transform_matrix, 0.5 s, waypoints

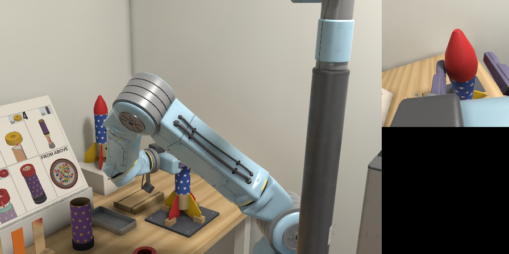R 453 -124 197, -17 -98 -9, -98 17 0, 57. Camera -258 825 660, 54 -78 -30, -82 -57 1
matrix: -0.017 -0.985 -0.173 0.453 -0.085 0.174 -0.981 -0.124 0.996 -0.002 -0.086 0.197; gripper: 0.057

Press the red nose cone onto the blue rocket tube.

matrix: -0.023 -0.984 -0.177 0.469 -0.095 0.179 -0.979 -0.070 0.995 -0.006 -0.098 0.227; gripper: 0.072
